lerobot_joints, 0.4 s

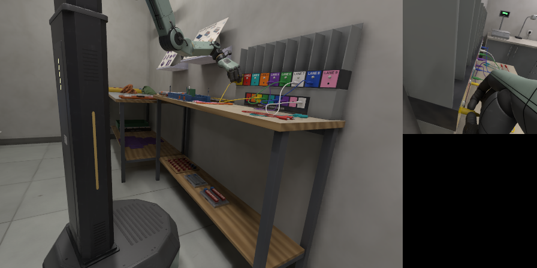R joints -7 25 75 -44 -95 119, 694 -93 983, 41 -15 -90, -34 -94 1, 0, tips 19 43 128, 24 66 132, 8 54 76, -13 52 68. Torso joints 791. Base. Camera -310 -828 934, 69 69 -23, 72 -69 7
{"j1.pos": -6.7, "j2.pos": 25.4, "j3.pos": 75.0, "j4.pos": -44.5, "j5.pos": -95.2, "j6.pos": 119.0, "grip.pos": 0, "thumb_x.pos": 19.1, "thumb_y.pos": 43.2, "thumb_z.pos": 128.4, "index_x.pos": 24.4, "index_y.pos": 66.1, "index_z.pos": 132.3, "middle_x.pos": 8.4, "middle_y.pos": 53.7, "middle_z.pos": 76.1, "ring_x.pos": -13.4, "ring_y.pos": 51.8, "ring_z.pos": 68.0, "t1.pos": 791.2, "forward.pos": 0.0, "left.pos": 0.0, "turn_left.pos": 0.0}

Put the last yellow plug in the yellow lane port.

{"j1.pos": -8.1, "j2.pos": 24.3, "j3.pos": 79.0, "j4.pos": -45.8, "j5.pos": -100.0, "j6.pos": 121.0, "grip.pos": 0, "thumb_x.pos": 20.0, "thumb_y.pos": 46.6, "thumb_z.pos": 127.2, "index_x.pos": 25.1, "index_y.pos": 62.0, "index_z.pos": 130.4, "middle_x.pos": 7.8, "middle_y.pos": 53.7, "middle_z.pos": 76.8, "ring_x.pos": -13.9, "ring_y.pos": 51.7, "ring_z.pos": 68.1, "t1.pos": 791.4, "forward.pos": 0.4, "left.pos": 0.0, "turn_left.pos": 0.0}
